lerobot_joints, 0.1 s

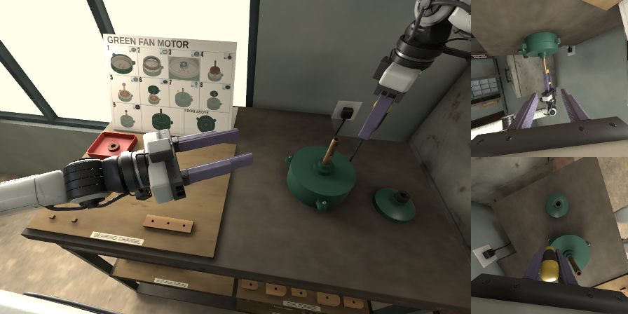R joints 105 23 -112 57 -69 84 149, 603 -211 177, 0 1 -100, -87 49 0, 29. L joints 26 69 -54 130 -151 -3 -150, 438 71 224, 54 -84 -6, 84 54 0, 60. Torso joints 367. Base. Head 12 49. Camera 147 16 533, 64 14 -75, 21 -98 0
{"right_j1.pos": 104.8, "right_j2.pos": 23.1, "right_j3.pos": -112.4, "right_j4.pos": 56.8, "right_j5.pos": -69.2, "right_j6.pos": 84.0, "right_j7.pos": 149.5, "right_grip.pos": 23, "left_j1.pos": 26.2, "left_j2.pos": 68.7, "left_j3.pos": -53.6, "left_j4.pos": 129.8, "left_j5.pos": -151.0, "left_j6.pos": -3.1, "left_j7.pos": -150.2, "left_grip.pos": 47, "t1.pos": 367.2, "forward.pos": 0.0, "left.pos": 0.0, "turn_left.pos": 0.0, "pan.pos": 12.0, "tilt.pos": 48.8}

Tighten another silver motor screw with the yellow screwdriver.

{"right_j1.pos": 104.5, "right_j2.pos": 23.2, "right_j3.pos": -110.7, "right_j4.pos": 56.6, "right_j5.pos": -70.5, "right_j6.pos": 85.2, "right_j7.pos": 131.4, "right_grip.pos": 0, "left_j1.pos": 26.3, "left_j2.pos": 68.6, "left_j3.pos": -53.6, "left_j4.pos": 129.8, "left_j5.pos": -151.0, "left_j6.pos": -3.1, "left_j7.pos": -150.2, "left_grip.pos": 47, "t1.pos": 367.3, "forward.pos": 0.0, "left.pos": -0.1, "turn_left.pos": 0.0, "pan.pos": 12.0, "tilt.pos": 48.8}
